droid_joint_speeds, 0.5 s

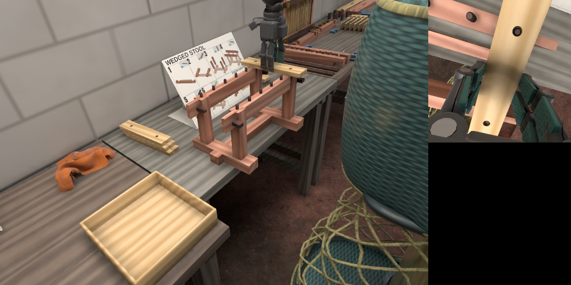R joints 159 24 23 134 -45 -45 56, 515 -164 1047, 0 0 -100, -9 -100 0, 52. Torso joints 619. Base. Camera 37 747 1438, 54 -61 -59, -79 -60 -10

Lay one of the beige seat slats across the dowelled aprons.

[-0.01, -0.01, 0.00, 0.00, -0.01, 0.01, 0.01, 0.63, 0.000, 0.000, 0.000, 0.000]
